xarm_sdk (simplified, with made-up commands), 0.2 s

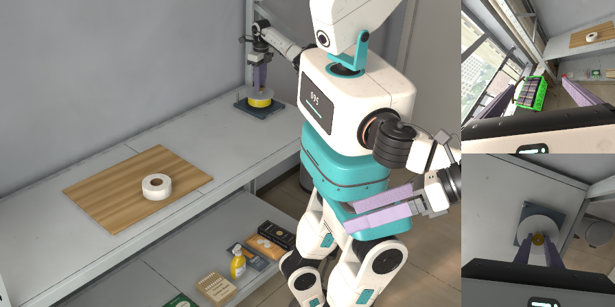R 15 -793 845, 0 0 -100, -79 -62 0, 30. L 273 472 1227, 79 -35 -50, -57 -73 -39, 128. Base. Camera 727 1168 1904, -24 -80 -56, -96 29 0
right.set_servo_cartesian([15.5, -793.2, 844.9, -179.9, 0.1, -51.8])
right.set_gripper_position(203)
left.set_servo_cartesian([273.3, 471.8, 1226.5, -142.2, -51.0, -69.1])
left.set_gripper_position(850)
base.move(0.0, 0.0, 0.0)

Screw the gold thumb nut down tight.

right.set_servo_cartesian([16.0, -792.2, 844.9, -179.9, 0.1, -77.3])
right.set_gripper_position(163)
left.set_servo_cartesian([273.6, 472.1, 1226.3, -142.2, -51.0, -69.0])
base.move(-0.2, 0.1, 0.0)
